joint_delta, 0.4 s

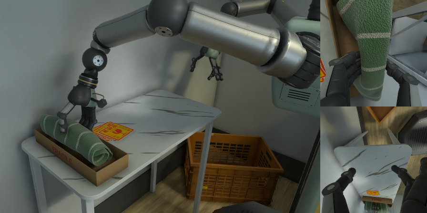R joints 128 57 -122 126 -64 11 -11, 479 -224 155, 19 21 -96, -97 19 -15, 86, tips 0 -53 145, 23 102 129, 0 51 147, -23 103 129. L joints 112 32 -137 69 -74 7 22, 649 461 95, 7 41 -91, 16 89 42, 44, tips 0 32 144, 23 -30 147, 0 -30 147, -23 -29 147. Torso joints 594. Base. Camera 85 960 516, 42 -81 -41, -87 -48 6

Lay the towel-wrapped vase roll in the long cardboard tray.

R500500500501500500500501t500501500i500500500m500500500r500500500 L461527525453537568452485t500479494i500513497m500512497r500512497 B500500500
